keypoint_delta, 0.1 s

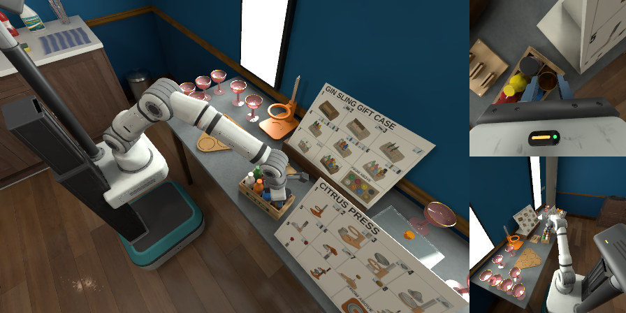R 167 751 387, 23 97 -1, -3 0 -100, 37. Base. Camera 857, 0 79 62, 100 0 0

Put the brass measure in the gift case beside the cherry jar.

R500505500499500463501501537 B500500500
